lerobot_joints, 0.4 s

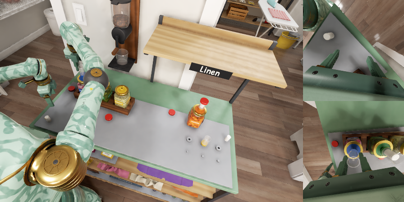R joints 106 -6 -79 47 131 -126 89, 591 26 213, 1 0 -100, 15 -99 0, 33. L joints 72 35 -63 116 125 -138 -113, 444 145 86, -1 0 -100, 85 53 -1, 84. Torso joints 255. Base. Camera -4 -460 802, 65 9 -75, 26 -96 11
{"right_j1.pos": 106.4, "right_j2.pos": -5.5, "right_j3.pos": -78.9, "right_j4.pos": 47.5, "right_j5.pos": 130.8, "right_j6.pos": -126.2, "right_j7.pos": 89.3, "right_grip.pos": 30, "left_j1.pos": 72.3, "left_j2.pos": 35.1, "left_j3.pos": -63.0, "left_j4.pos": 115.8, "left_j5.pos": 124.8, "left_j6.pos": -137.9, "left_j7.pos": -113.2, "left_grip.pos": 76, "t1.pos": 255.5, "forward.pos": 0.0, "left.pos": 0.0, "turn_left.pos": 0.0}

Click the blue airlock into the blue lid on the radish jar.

{"right_j1.pos": 103.8, "right_j2.pos": -5.3, "right_j3.pos": -77.7, "right_j4.pos": 48.3, "right_j5.pos": 127.7, "right_j6.pos": -125.3, "right_j7.pos": 81.8, "right_grip.pos": 21, "left_j1.pos": 72.2, "left_j2.pos": 35.0, "left_j3.pos": -62.9, "left_j4.pos": 115.4, "left_j5.pos": 124.8, "left_j6.pos": -137.9, "left_j7.pos": -113.4, "left_grip.pos": 76, "t1.pos": 255.3, "forward.pos": 0.0, "left.pos": 0.0, "turn_left.pos": 0.0}
